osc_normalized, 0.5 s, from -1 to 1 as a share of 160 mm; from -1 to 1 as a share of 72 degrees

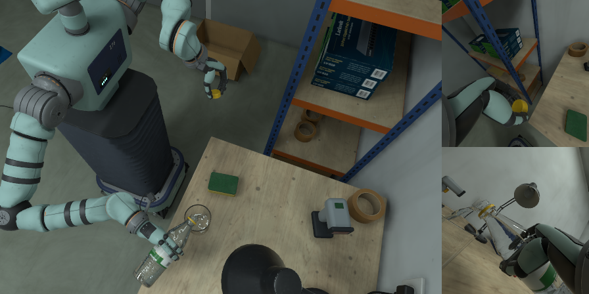R 519 -429 101, 74 -18 -65, 60 -26 76, 32, tips 16 14 103, 16 62 104, -1 55 107. L 475 -35 308, 19 -33 -92, -42 -88 23, 25, tips 13 -19 105, 18 -56 105, 4 -57 105. Camera 656 -521 954, -15 45 -88, 93 36 3

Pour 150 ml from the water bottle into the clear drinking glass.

[0.004, -0.003, 0.014, -0.027, 0.011, -0.006, 0.58, 0.000, 0.000, 0.000, 0.000, 0.000, 0.000, 0.000, 0.000, 0.000, 0.000, 0.000, 0.000, 0.000, 0.000, 0.000, 0.76, 0.000, 0.000, 0.000, 0.000, 0.000, 0.000, 0.000, 0.000, 0.000]
